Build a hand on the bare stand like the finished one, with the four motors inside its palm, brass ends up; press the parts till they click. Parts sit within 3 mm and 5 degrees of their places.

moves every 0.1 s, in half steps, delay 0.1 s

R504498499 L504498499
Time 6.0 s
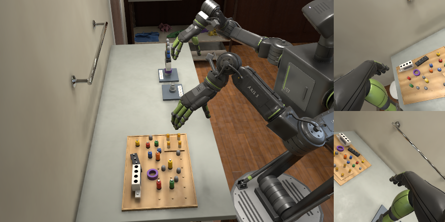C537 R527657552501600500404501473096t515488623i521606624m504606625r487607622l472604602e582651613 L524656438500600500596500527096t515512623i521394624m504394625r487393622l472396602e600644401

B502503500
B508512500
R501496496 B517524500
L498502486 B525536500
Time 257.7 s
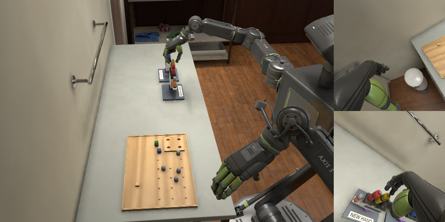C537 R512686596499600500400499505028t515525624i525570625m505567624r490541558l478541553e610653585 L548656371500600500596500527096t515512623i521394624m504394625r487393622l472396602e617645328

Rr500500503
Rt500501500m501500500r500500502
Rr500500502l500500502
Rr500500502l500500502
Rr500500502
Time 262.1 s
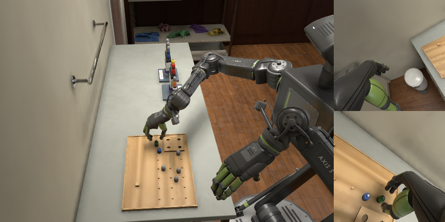C537 R491726490501600501400500505031t515524624i524570626m507570625r490540566l479539560e556667554 L548656371500600500596500527096t515512623i521394624m504394625r487393622l472396602e617644328

R502526500
R502520500
R502512501
R502506500
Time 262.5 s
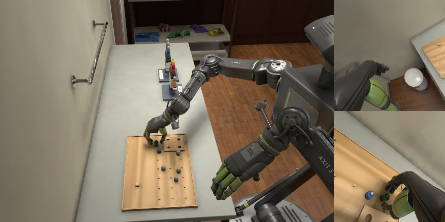C537 R491731490501600501400500505031t515524624i524570626m507570625r490540566l479539560e556670553 L548656371500600500596500527096t515512623i521394624m504394625r487393622l472396602e617644328

hold
hold
Rt500504500i500494500m500495500
hold
Ri500494500
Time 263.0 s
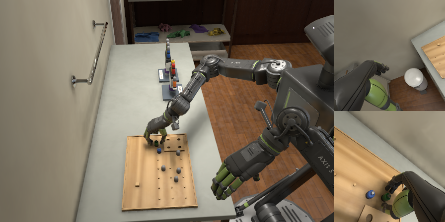C537 R491732490500600501400500505029t515525624i524569626m507569625r490540566l479539560e556670553 L548656371500600500596500527096t515512623i521394624m504394625r487393622l472396602e617644328

Rt500503500i500494499m500495500
Rt500503500i500494499m500495500
Rt500503500i500494500m500495500
Rt500503500m500495500
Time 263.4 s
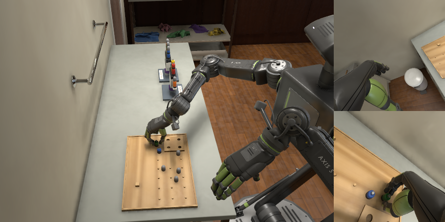C537 R491732490500600501400500505017t515529624i524561625m507562625r490540566l479539560e556670553 L548656371500600500596500527096t515512623i521394624m504394625r487393622l472396602e617644328

Rt500499500i499500500m500495500
Ri499501500m500495500
Rt500501500i499499500m499500500
Rt501510498i499494499m500498499r500500499l500500499
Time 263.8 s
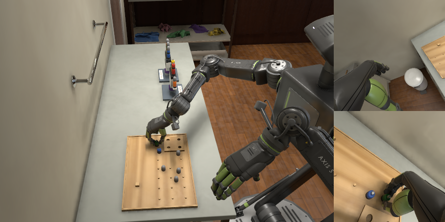C537 R491732490500600501400500505014t515529624i524559625m507557625r490540566l479539560e556670553 L548656371500600500596500527096t515512623i521394624m504394625r487393622l472396602e617644328

Rt501517495i499491497m499496497r500500497l501500497
Rt501514496i499493497
Rt501514496i499492497m500494497r500500497
Rr500500497l501500497
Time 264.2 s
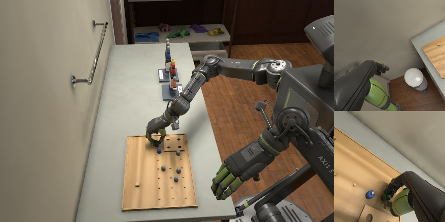C537 R491732490500600501400500505010t515532624i524558625m506557625r490540564l479539557e556670553 L548656371501600500596500527096t515512623i521394624m504394625r487393622l472396602e617644328

Ri498491497
Rt502514495r500500497
R502496501t502515495m499494497r500500497l500500498
R502482501m499493497l500500498
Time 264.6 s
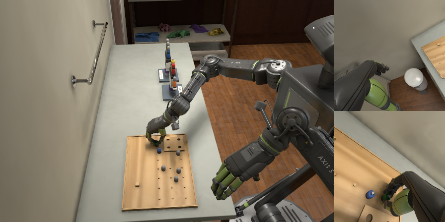C537 R491732490500600501400500505010t515532624i524558625m507557625r490540561l479539555e556670553 L548656371501600500596500527096t515512623i521394624m504394625r487393622l472396602e617644328

R501466504t502516495i498490497r500501497l500500498
R504446516l500501498
R508432533i498490496
R511424553t502517495r499501499
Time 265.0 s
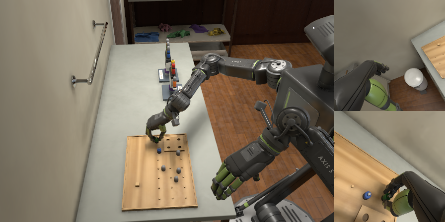C537 R492726491500600501400500505010t515532624i524558626m506557625r490540557l479540552e557668555 L548656371501600500596499527096t515512623i521394624m504394625r487393622l472396602e617644328

R515424568i498490496l500501499e542458551
R516426578t502518494m500493497r500502499
R517430582
R518436586i498489496l500501500
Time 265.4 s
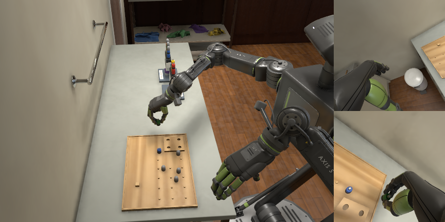C537 R494710505500600501400500505010t515532624i524558625m506557625r490541556l478541551e565660565 L548656371500600500596500527096t515512623i521394624m504394625r487393622l472396602e617644328

R518440588t503519494m499492496
R518442588r499501500
R519444590t503519493i497488495
R519448592
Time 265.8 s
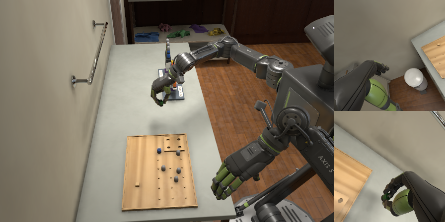C537 R497697524500600501400500505009t515533624i524558625m506557625r490543556l478542551e578656574 L548656371501600500596500527096t515512623i521394624m504394625r487393622l472396602e617644328

R519448592
R519452592
R520454594
R520456596
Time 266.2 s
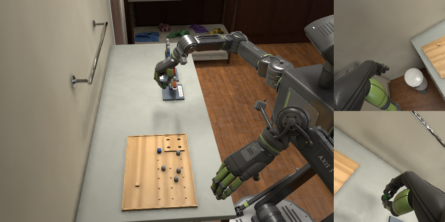C537 R501687544500600501400500505009t515533624i524558625m505557625r490543556l478542551e590654580 L548656371501600500596500527096t515512623i521394624m504394625r487393622l472396602e617644328

R521458598
R521460598
R520462596
R521468598
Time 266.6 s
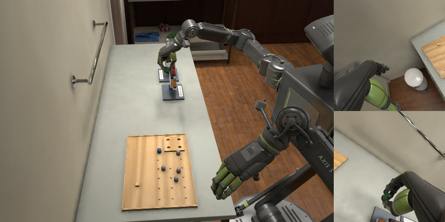C537 R505678565500600501400500505009t515533624i524558625m505557625r490543556l478542551e599653583 L548656371501600500596500527096t515512623i521394624m504394625r487393622l472396602e617644328

R521474600
R520482602
R519492600
R518518586e507506502
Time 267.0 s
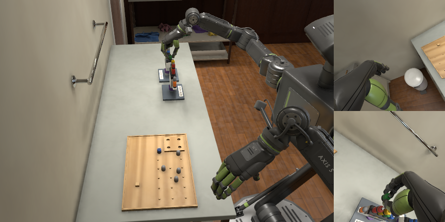C537 R509673590500600500400500505009t515533624i524558625m505557625r490543556l478542551e603653584 L548656372500600500596500527096t515512623i521394624m504394625r487393622l472396602e617644328

R515540566e514506505
R509548537e516504504
R504542509e516502504
R501526498
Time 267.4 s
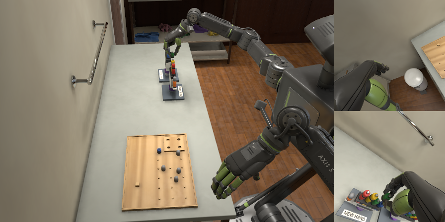C537 R511680602500600500400500505009t515533624i524558625m505557625r490543556l478542551e605653584 L548656372500600500596500527096t515512623i521394624m504394625r487393622l472396602e617644328

hold
hold
hold
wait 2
R501498496
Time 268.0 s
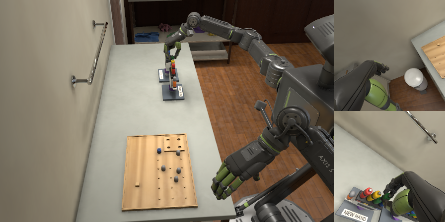C537 R511683602500600501400500505009t515533624i524558625m505557625r490543556l478542551e606654584 L548656371500600500596500527096t515512623i521394624m504394625r487393622l472396602e617644328

Ri497487495
hold
R501496498
hold
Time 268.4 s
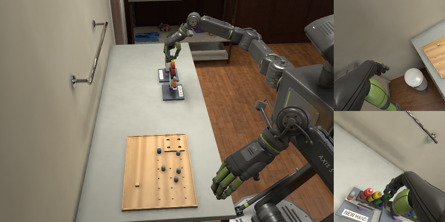C537 R511684601500600501400500505009t515533624i524558625m505556624r490543556l478542551e606654584 L548656371500600500596500527096t515512623i521394624m504394625r487393622l472396602e617644328

hold
R503502497498500500500
R503508497
R504510499
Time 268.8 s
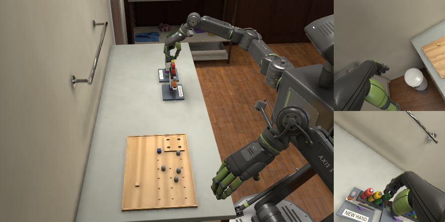C537 R512684601500600500400500505009t515533624i524558625m505556625r490543556l478542551e606654584 L548656371500600500596500527096t515512623i521394624m504394625r487393622l472396602e617644328

R502508500500500502500
R502508500
R502508500
R502508500
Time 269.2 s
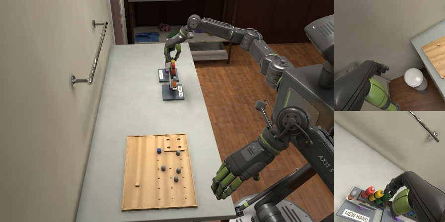C537 R512687601499600500400499505009t515533624i524558625m505556625r490543556l478542551e607654584 L548656372500600500596500527096t515512623i521394624m504394625r487393622l472396602e617644328

R501508498
hold
hold
R502506500t503521492i497485493m500492496
